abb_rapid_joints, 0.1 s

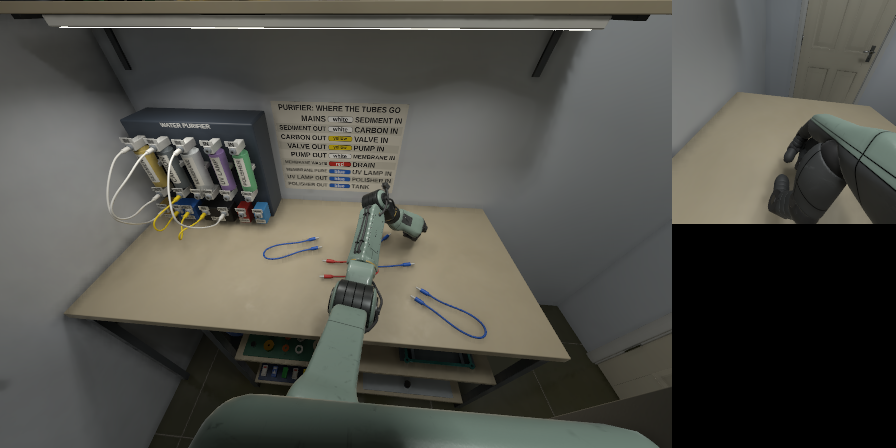R joints 101 53 49 -40 -81 104, -201 -761 44, -13 -45 -88, -96 28 0, 11, tips 23 35 129, 23 78 131, 8 52 89, -13 49 80. Torso joints 504. Base. Head -86 43. Camera 35 -83 690, 5 -73 -68, -100 -7 0
MoveAbsJ [100.7,52.7,49.3,-40.2,-80.9,104.2], vmax, fine, tool0;
g_MoveTo 11.1;
Set_thumb [22.6,34.8,128.9];
Set_index [23.3,77.7,130.6];
Set_middle [7.7,52.3,89.3];
Set_ring [-13.3,48.6,79.7];
Set_torso [503.9];
Set_base [0.0,0.0,0.0];
Set_head [-86.0,42.9];

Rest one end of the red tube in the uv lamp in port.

MoveAbsJ [100.8,49.2,56.7,-37.6,-81.3,97.6], vmax, fine, tool0;
g_MoveTo 10.9;
Set_thumb [22.5,34.4,128.8];
Set_index [22.9,78.1,130.3];
Set_middle [7.5,52.8,89.0];
Set_ring [-13.3,48.5,79.9];
